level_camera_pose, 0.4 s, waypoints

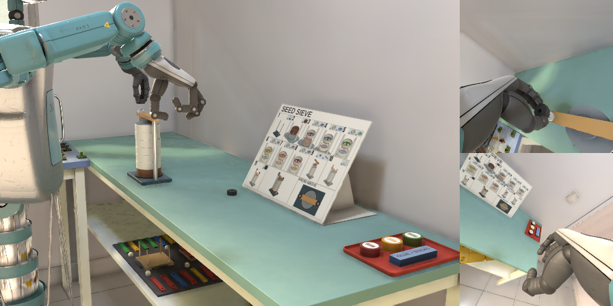R -107 174 1098, 0 100 0, 97 0 25, 21, tips 16 21 106, 17 72 107, 6 44 74. L -325 225 1966, 1 100 -1, -28 0 -96, 25, tips 15 -26 124, 24 -67 125, 7 -66 125. Base. Camera 1273, 0 21 98, 100 0 0
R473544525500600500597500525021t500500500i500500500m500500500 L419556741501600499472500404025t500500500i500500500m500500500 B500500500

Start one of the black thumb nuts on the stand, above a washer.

R473543525500600500597500525022t500499501i499500500 L419561742502600499472500404010t501488497i499505499m500505498
